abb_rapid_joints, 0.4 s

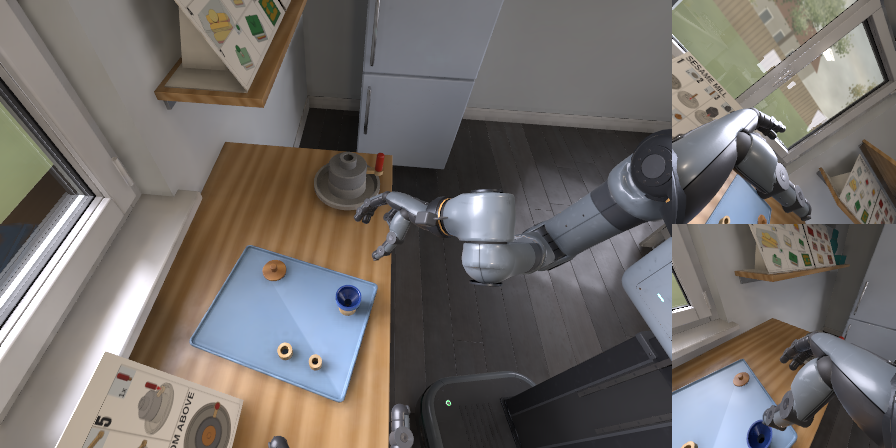R joints 1 13 -18 133 -32 -103 99, 488 -287 1125, 57 7 -82, 15 -99 1, 71, tips 17 3 123, 28 91 125, 6 90 125, -13 41 66. L joints 17 38 -15 106 -89 23 -133, 584 47 1273, 14 -99 4, -99 -14 -1, 96, tips 17 13 122, 29 -106 124, 6 -107 125, -18 -107 121. Torso joints 787. Camera 598 85 1653, -7 -60 -79, -100 10 1
T_ROB_R: MoveAbsJ [0.5,13.0,-17.6,133.4,-32.4,-103.3,98.9], vmax, fine, tool0;
T_ROB_R: g_MoveTo 71.1;
T_ROB_R: Set_thumb [16.7,2.9,123.3];
T_ROB_R: Set_index [27.6,90.5,124.7];
T_ROB_R: Set_middle [5.6,90.4,124.6];
T_ROB_R: Set_ring [-13.2,40.7,66.1];
T_ROB_L: MoveAbsJ [17.0,37.7,-14.9,106.0,-89.3,23.3,-133.2], vmax, fine, tool0;
T_ROB_L: g_MoveTo 96.0;
T_ROB_L: Set_thumb [16.8,12.6,122.0];
T_ROB_L: Set_index [29.1,-105.9,123.5];
T_ROB_L: Set_middle [5.6,-106.9,124.6];
T_ROB_L: Set_ring [-18.0,-107.0,121.0];
Set_torso [786.7];

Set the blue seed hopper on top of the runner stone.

T_ROB_R: MoveAbsJ [-10.4,15.7,-22.1,127.5,-30.6,-84.6,104.9], vmax, fine, tool0;
T_ROB_R: g_MoveTo 71.4;
T_ROB_R: Set_thumb [16.8,3.0,123.2];
T_ROB_R: Set_index [28.0,90.7,124.7];
T_ROB_R: Set_ring [-13.4,40.8,65.8];
T_ROB_L: MoveAbsJ [17.1,37.7,-14.9,106.0,-89.4,23.3,-133.1], vmax, fine, tool0;
